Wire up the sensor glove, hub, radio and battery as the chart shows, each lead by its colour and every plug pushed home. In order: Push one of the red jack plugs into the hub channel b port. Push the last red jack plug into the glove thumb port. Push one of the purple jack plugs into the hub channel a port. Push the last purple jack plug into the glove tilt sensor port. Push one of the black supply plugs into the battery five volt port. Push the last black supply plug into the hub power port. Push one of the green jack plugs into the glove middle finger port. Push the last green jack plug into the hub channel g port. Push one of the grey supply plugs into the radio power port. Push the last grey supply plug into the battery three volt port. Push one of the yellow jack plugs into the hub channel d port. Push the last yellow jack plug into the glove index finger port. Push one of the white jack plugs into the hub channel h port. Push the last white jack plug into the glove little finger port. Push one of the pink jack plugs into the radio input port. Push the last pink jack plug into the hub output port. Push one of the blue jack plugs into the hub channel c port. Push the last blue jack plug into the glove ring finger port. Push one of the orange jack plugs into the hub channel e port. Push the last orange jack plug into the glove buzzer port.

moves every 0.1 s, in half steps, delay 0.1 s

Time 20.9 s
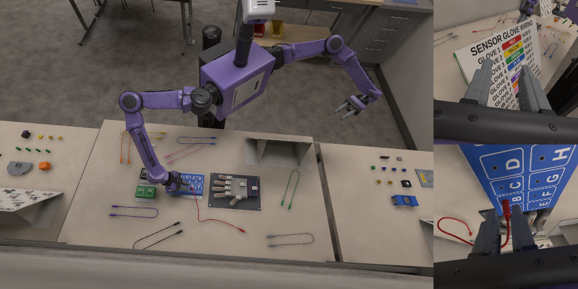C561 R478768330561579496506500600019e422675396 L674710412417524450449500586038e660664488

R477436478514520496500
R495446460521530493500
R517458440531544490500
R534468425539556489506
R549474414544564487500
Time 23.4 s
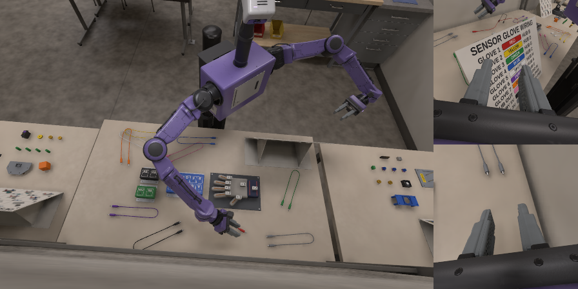C561 R548765276576556466479471406034e453692344 L674710412417524450449500586038e660664488

R543562513544542471500
R526548510532532479500
R513532505522520486500
R505516502510510493500
hold
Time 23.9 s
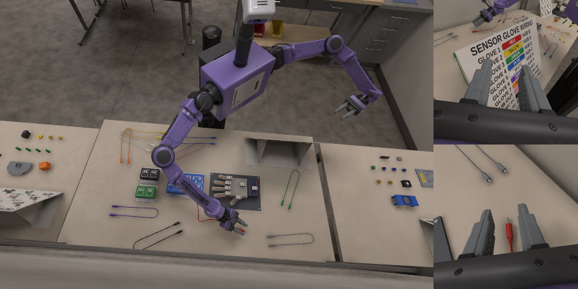C561 R554775278576553462456500410034e457700343 L674710412417524450449500586038e660664488

hold
hold
R499528503500500500490
R499552503501500502500
R500566504
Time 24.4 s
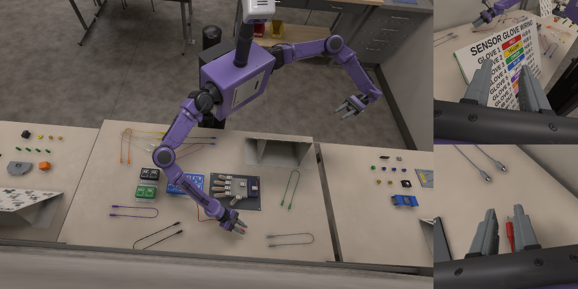C561 R554779278576553462455500411024e458704344 L674710412417524450449500586038e660664488

R502552499
R500534500
hold
hold
hold
